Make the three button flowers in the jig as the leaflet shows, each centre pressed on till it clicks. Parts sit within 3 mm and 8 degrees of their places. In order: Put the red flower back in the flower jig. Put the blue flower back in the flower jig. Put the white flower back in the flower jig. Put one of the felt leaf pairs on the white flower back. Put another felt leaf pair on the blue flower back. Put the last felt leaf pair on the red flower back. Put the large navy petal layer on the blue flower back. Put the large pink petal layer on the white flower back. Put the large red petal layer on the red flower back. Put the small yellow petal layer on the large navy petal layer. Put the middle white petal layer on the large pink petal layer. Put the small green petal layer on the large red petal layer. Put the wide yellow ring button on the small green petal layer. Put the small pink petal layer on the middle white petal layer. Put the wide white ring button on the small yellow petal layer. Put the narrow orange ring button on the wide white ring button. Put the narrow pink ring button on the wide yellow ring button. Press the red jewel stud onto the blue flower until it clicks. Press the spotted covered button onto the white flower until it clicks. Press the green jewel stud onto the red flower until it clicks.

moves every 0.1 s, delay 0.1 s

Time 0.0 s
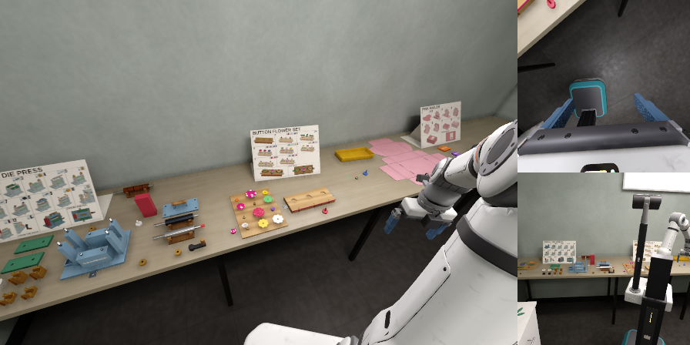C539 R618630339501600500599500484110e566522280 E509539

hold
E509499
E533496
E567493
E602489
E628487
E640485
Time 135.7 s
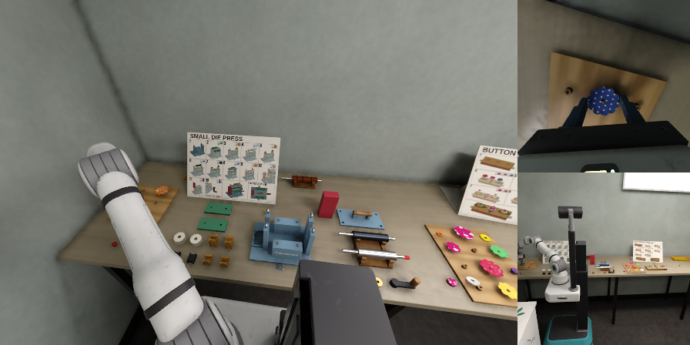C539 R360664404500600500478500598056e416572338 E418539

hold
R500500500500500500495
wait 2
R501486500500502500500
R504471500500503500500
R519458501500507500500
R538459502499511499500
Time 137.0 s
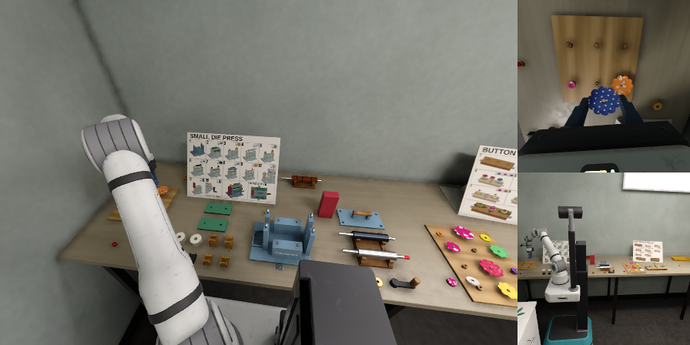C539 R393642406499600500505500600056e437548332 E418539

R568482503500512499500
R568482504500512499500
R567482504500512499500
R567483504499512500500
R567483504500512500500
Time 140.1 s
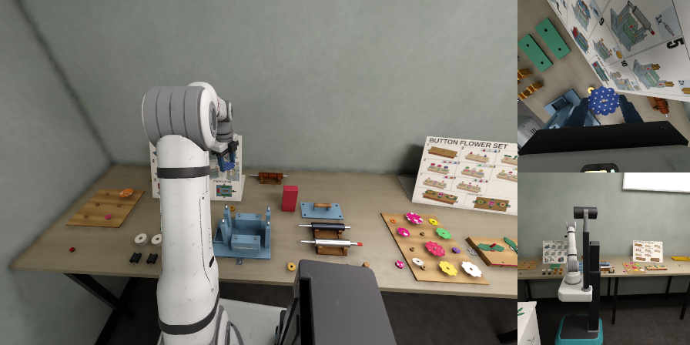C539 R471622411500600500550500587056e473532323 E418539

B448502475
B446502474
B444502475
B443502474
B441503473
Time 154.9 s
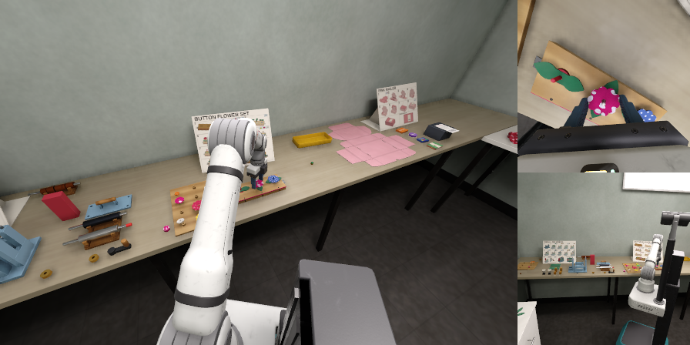C539 R501662428500600500550500586057e487557349 E418539

hold
hold
hold
R499488500
R497477499
R488470494500500500503
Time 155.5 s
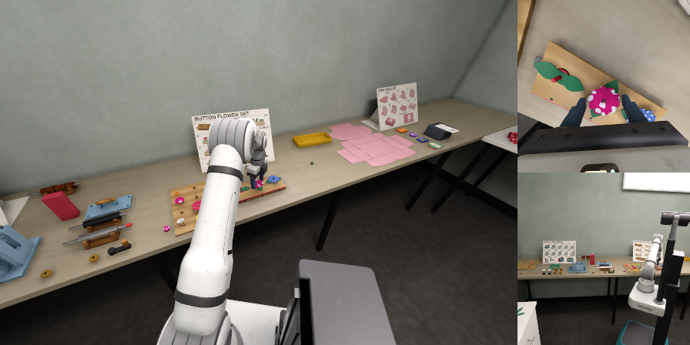C539 R501659428500600500550500586066e487555347 E418539

R475474487
R460484480
R450493474
R445499471
R444500471
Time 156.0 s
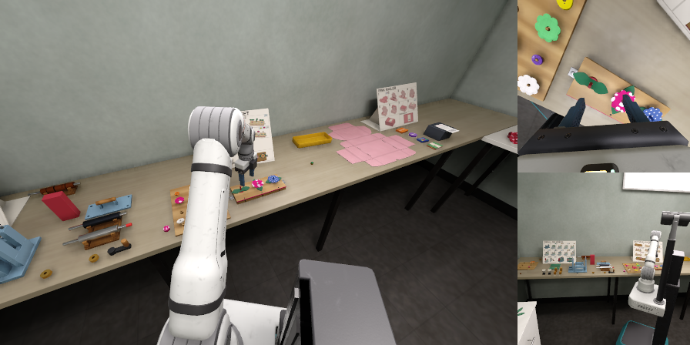C539 R483650419500600500550500586069e477544338 E418539

R444500471
R444499472
R444499472
R444500472
R445503472
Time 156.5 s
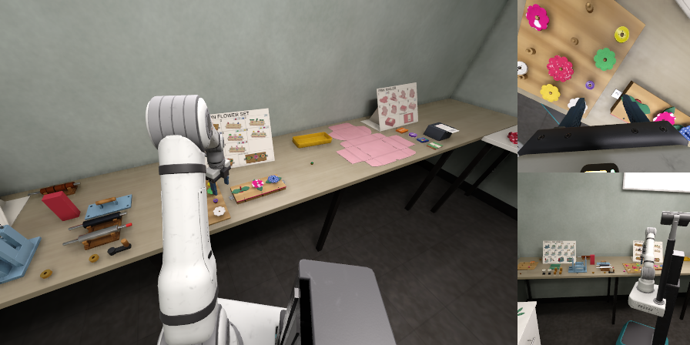C539 R455650404500600500551500586069e464537329 E418539

R450506474
R464512481
R479516489
R491512496
hold
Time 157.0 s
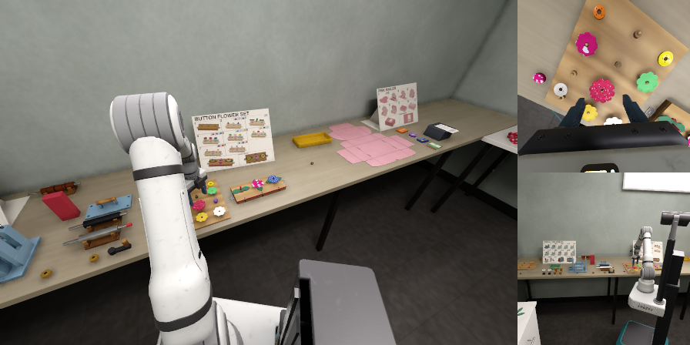C539 R436656395500600500550500586069e456537327 E418539

R500500500
hold
hold
R501508501
R501516501
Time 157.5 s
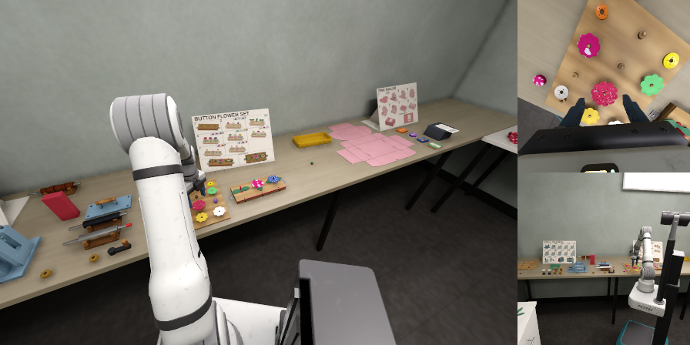C539 R436656395500600500550500586069e456537328 E418539

R500520501
R500516500
R500511500
R500507500
hold
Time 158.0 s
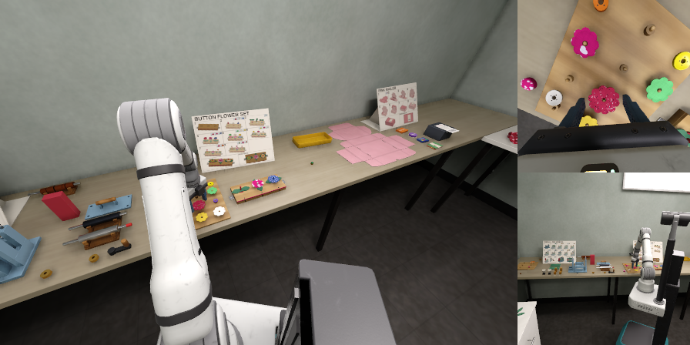C539 R436664395500600500550500586069e455540332 E418539

hold
hold
R500500500500500500483
hold
hold
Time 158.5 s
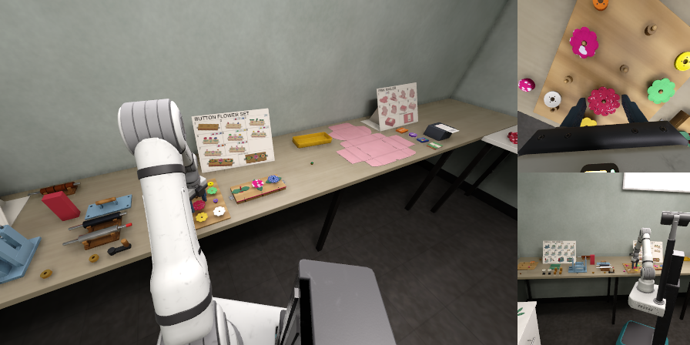C539 R436665395500600500550500586058e455541332 E418539

hold
hold
R500500500500500500494
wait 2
R501487500
R503473502
R515463508
R530465516
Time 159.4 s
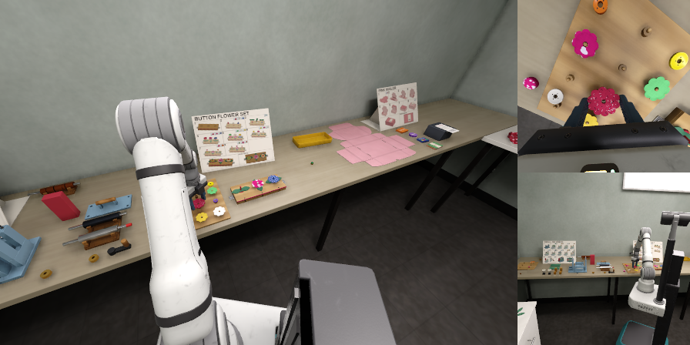C539 R437658395500600500550500586057e457537328 E418539

R545477524
R553489528
R556497530
R557499530
R556501530
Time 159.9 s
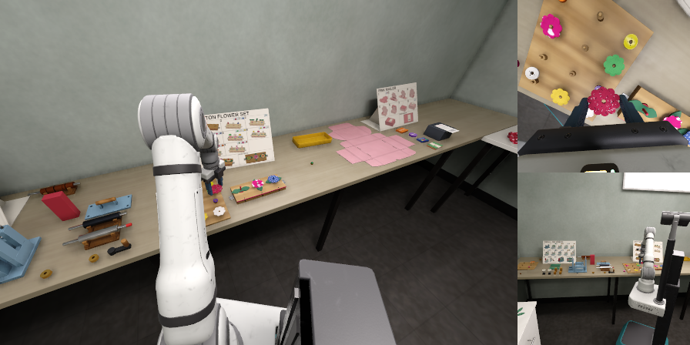C539 R461649408499600500550501586057e469539333 E418539

R552505528
R538512520
R522517512
R509513505
hold
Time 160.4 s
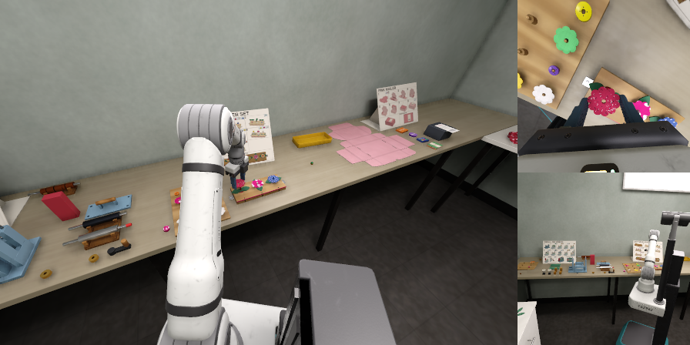C539 R480654419500600500550500586057e477546341 E418539

hold
hold
hold
R500501500
R500503500
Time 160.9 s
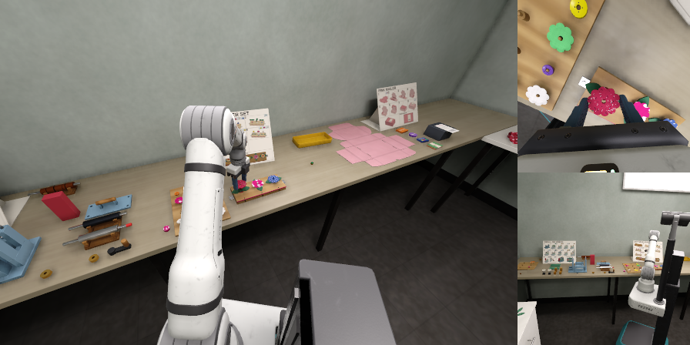C539 R481655419500600500550500586057e477546341 E418539

R500505500
R500506500
R500506500
R500506500
R500506500
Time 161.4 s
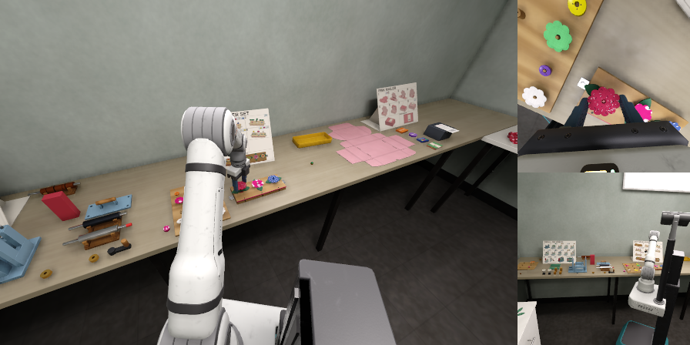C539 R481658419500600500550500586057e477547342 E418539

R500506499
R500506499
R500506500
R500506500
R499506500
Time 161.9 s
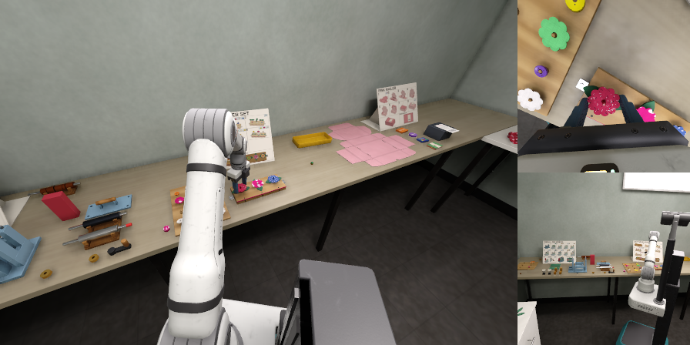C539 R481661419500600500550500586057e477549343 E418539

R499504500
R500502500
R500501500500500500510
R500500500500500500509
R500500500
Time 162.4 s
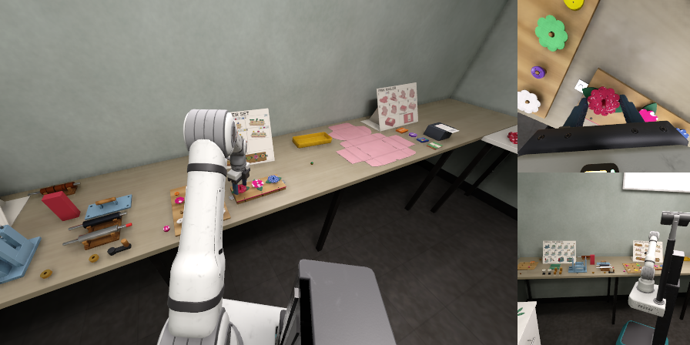C539 R480662419500600500550500586066e477549343 E418539

hold
hold
hold
R500487500
R498474498500499500492
R487468487500498500500
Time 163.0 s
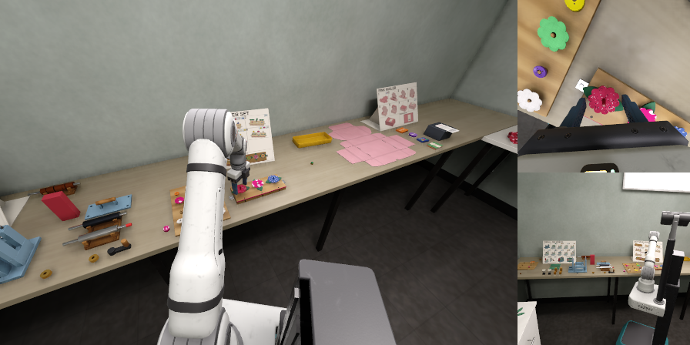C539 R480657418500600500550500587066e477547341 E418539

R475475473500497500500
R462485461500496500500
R456494454500495500500
R453499450500495500500
R453500450500495500500
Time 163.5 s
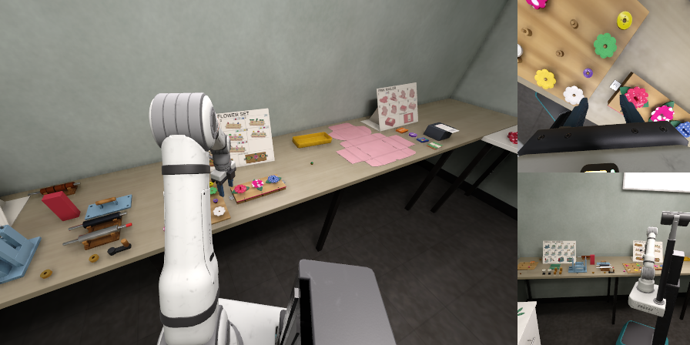C539 R462651399500600501544499590058e469534326 E418539

R453502450499496500500
R456505454499496501500
R467512465499496501500
R480516479
R491513491499498500500
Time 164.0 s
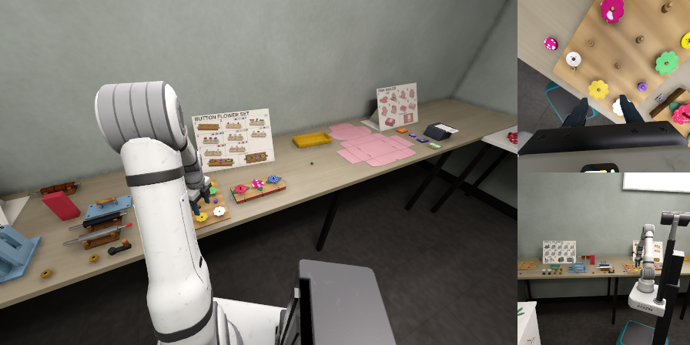C539 R444655380500600500538500593058e461530317 E418539

hold
hold
hold
hold
R500509500
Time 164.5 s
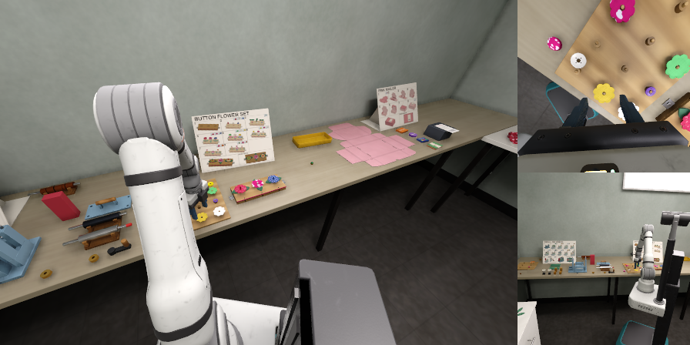C539 R443656379500600500537500593058e460530318 E418539

R500517501
R500520501
R499516500
R500511499
R500507500
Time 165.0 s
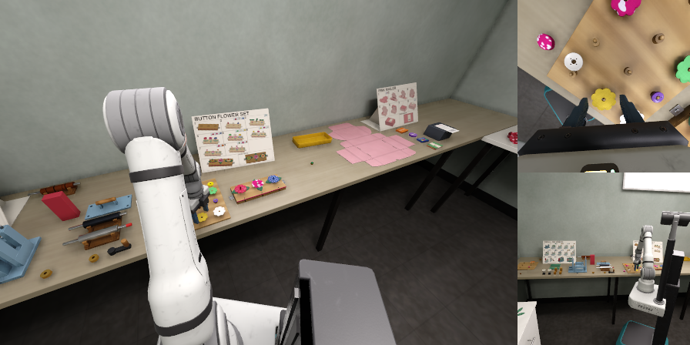C539 R443664379500600500537500593058e459533323 E418539

hold
hold
R500500500501500500484
hold
hold
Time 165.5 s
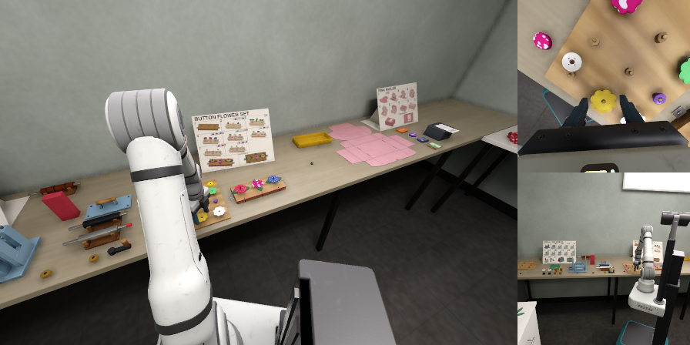C539 R443665379500600500537500593055e459534323 E418539

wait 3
R500499500500500500495
hold
R500500500
hold
hold
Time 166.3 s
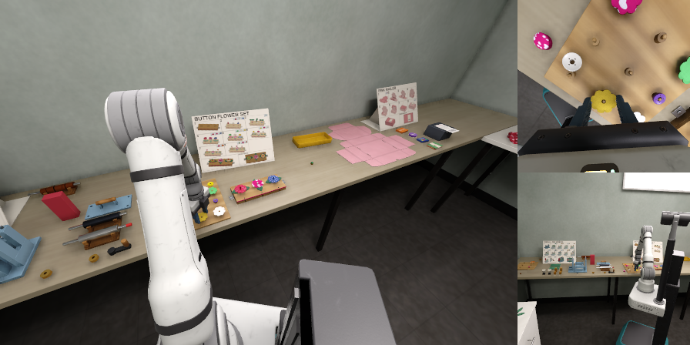C539 R443665379500600500537500593045e459534323 E418539

hold
R500486500
R503472502
R516463512
R532466523
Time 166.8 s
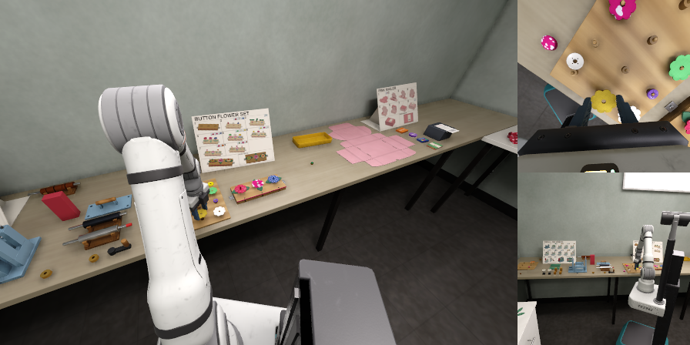C539 R445656381500600501537499593045e461530319 E418539

R545478534
R552491538
R555499541500500500500
R556500542
R556499541
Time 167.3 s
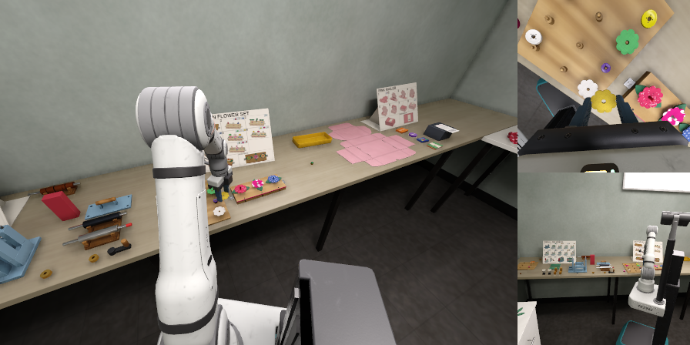C539 R470650400499600500537500593045e472534326 E418539

R556499541
R556500541
R556500541
R555499541
R555499541
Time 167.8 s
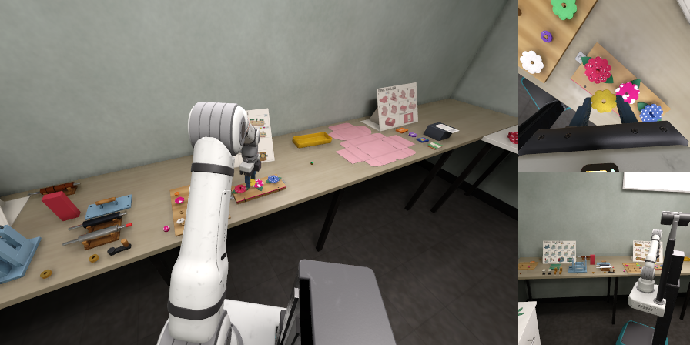C539 R499649420499600500537500593045e485546340 E418539

R554502540
R551506537
R537513527
R522518516
R508514507
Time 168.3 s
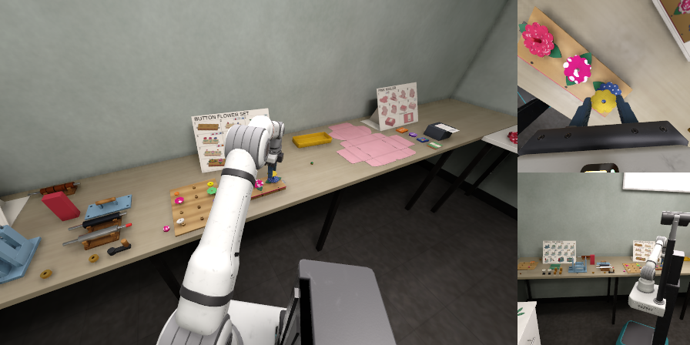C539 R520653436500600500537500593045e496564351 E418539

hold
hold
hold
hold
R500501501
R500503501
